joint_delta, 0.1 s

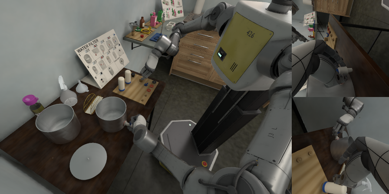R joints 13 60 -48 141 22 -52 -9, 475 -188 172, 51 -10 -85, 23 97 2, 19, tips 15 26 134, 16 76 136, 7 47 80, -11 44 71. L joints 53 53 -101 97 3 11 -8, 560 95 45, 58 -37 -73, 53 85 0, 15, tips 16 -35 134, 25 -67 135, 7 -65 135, -11 -47 60. Torso joints 785. Base. Camera 572 485 710, -13 -67 -73, -99 10 9

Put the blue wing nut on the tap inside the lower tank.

R303544560461319721404499t500500500i500500500m500499500r500500499 L500500500499500500500486t499481494i498513495m500506498r500500500 B500500500
